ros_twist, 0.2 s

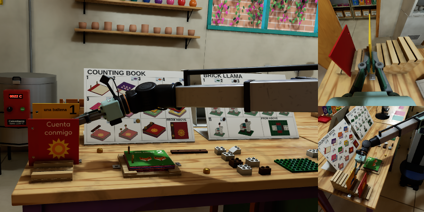R 896 -506 986, 94 1 -34, 1 -100 0, 2. Camera 870 413 1202, -23 -96 -17, -97 23 5

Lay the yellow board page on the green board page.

twist: {linear: {x: -0.085, y: 0.000, z: 0.052}, angular: {x: 0.00, y: 0.00, z: 0.00}}
gripper: {position: 0.000}
